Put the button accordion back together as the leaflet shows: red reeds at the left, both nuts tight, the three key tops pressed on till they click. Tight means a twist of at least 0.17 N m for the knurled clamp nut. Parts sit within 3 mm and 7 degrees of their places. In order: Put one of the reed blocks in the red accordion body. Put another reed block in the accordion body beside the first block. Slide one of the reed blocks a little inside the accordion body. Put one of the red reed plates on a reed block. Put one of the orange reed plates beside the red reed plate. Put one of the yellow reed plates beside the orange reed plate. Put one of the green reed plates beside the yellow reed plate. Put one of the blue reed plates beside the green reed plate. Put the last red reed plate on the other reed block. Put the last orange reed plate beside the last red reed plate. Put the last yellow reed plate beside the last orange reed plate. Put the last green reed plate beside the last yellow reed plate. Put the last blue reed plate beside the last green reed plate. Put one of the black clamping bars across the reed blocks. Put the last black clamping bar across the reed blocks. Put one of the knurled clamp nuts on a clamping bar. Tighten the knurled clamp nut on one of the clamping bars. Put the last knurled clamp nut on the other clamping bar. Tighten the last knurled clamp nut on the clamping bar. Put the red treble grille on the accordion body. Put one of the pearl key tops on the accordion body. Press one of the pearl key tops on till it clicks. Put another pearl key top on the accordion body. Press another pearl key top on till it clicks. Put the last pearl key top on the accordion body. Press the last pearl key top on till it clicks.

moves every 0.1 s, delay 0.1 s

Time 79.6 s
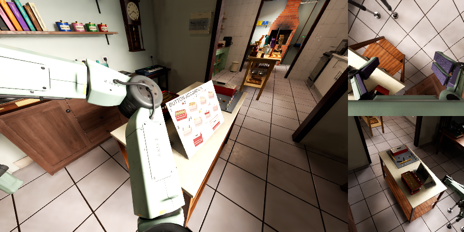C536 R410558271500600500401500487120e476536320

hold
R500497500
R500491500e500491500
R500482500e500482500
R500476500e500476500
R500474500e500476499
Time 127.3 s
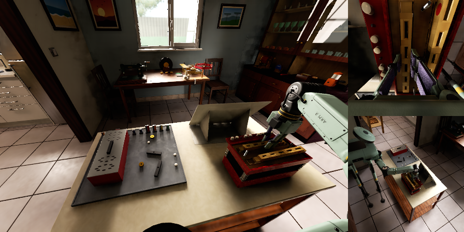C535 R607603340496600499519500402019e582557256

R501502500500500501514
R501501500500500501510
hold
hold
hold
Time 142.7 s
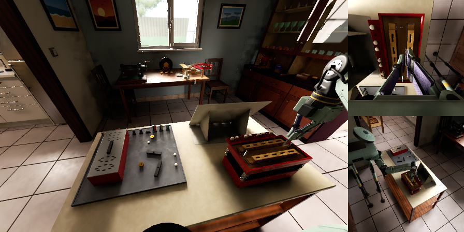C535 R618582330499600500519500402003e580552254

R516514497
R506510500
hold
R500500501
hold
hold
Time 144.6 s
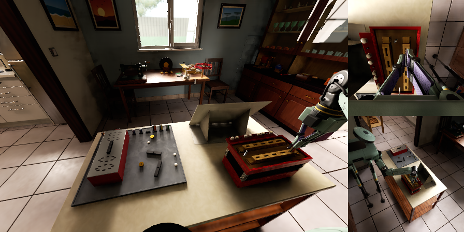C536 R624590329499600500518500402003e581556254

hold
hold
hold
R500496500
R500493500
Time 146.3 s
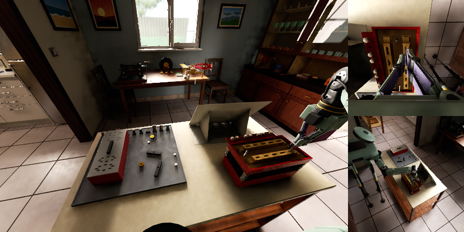C535 R625588329500600500518500402003e581555254

R500506500
R500506500
R500506500
R500504501
hold
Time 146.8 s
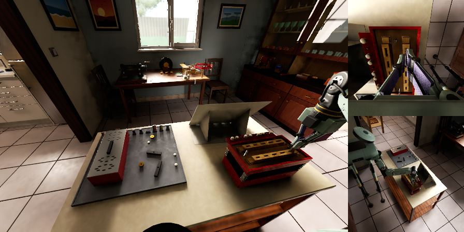C536 R625592328500600500518500402003e582557253

hold
R500500500500500500514
R500500500500500500506
hold
hold
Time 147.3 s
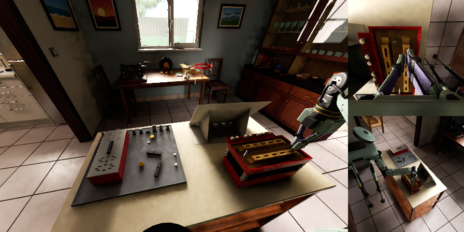C536 R625592329500600500518500402009e582557254

hold
hold
R499484500
R495471501
R479472506500500500505
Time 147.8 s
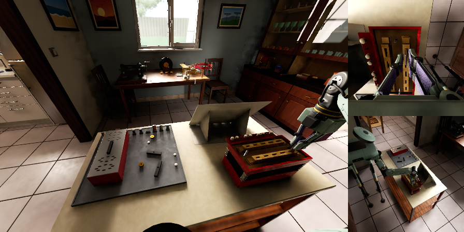C536 R624590329500600500518500402012e581556254

R462483510
R448495515
R440503517500500500497
R437507518
R436508519
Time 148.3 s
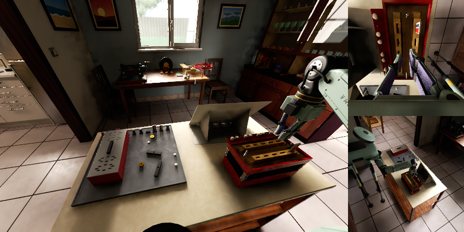C535 R604582335501600500518500402016e580551253

R434508521
R436508522500499501500
R436508523
R437509524e495500527
R436509525e493501532
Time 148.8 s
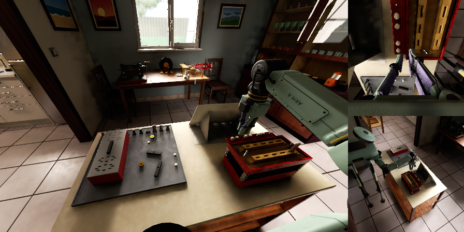C536 R570586346501600500519500402014e579550259

R439508525
R439508526
R439508526
R438508528
R441508528
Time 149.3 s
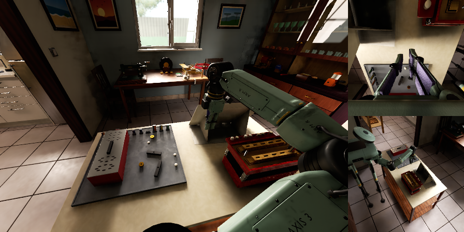C535 R537591359500600499519499402014e572549279

R440508529
R441510530
R441513531
R443516531
R445518531e462512540
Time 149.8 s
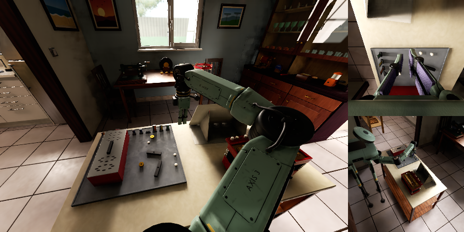C536 R506596375500600499519499402014e556548302

R445520532
R446522533
R446522533
R453523530
R462524525
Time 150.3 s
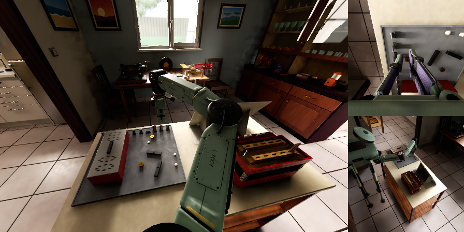C536 R477606392500600499519499402014e533555322

R476524517
R488521509
R498511504
R500504502501499500500
hold
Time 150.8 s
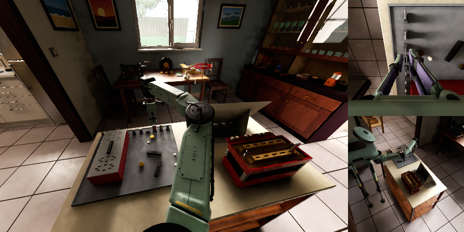C536 R465617399500600499519499402014e520561329

hold
hold
R501512500
R500523500500501500500
R500526500
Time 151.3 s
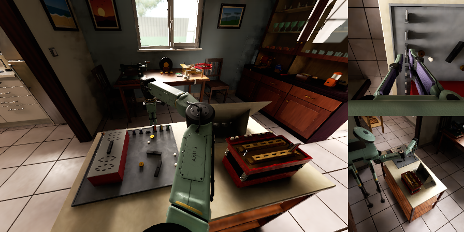C535 R465618400500600500519500402014e521562329

R500519500
R501511500
hold
hold
R500499500500500500486
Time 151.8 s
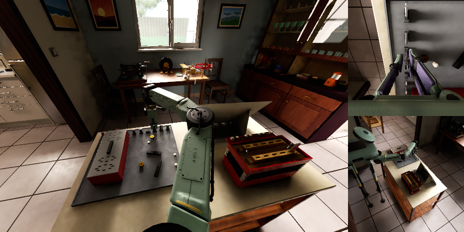C536 R465627400500600500519500402014e522565329

hold
hold
hold
hold
hold
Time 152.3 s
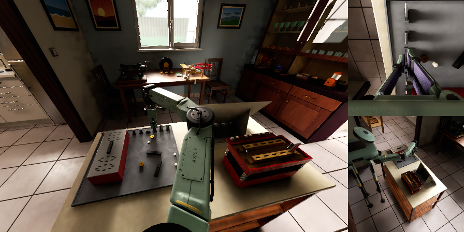C536 R465627400500600500519500402004e522565329

hold
hold
hold
hold
R500482499
R503464497
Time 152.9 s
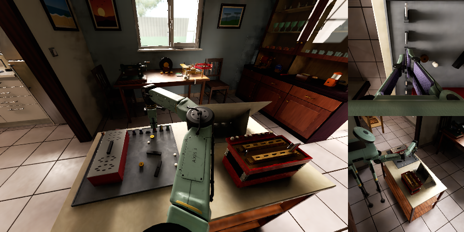C535 R465627400500600500519500402003e522565329

R515455489
R528459480
R541467473
R549473467
R553478465
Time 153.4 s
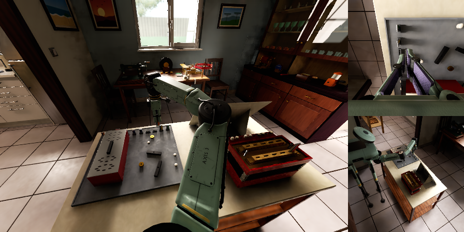C536 R475607392500600501519501402003e532554322

R553479465e547491464
R553481467
R554482467
R556484467
R556487468
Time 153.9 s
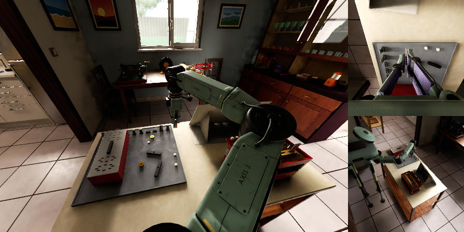C536 R503596374500600501519501402003e557548302

R558489468
R558490469
R560491470
R559492471
R560492472e518507459
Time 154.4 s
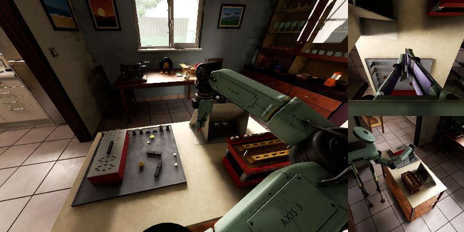C535 R533590358500600501519501402003e572548278

R560492473e515508462
R561493474
R560493475
R561493475500501500500
R560494477
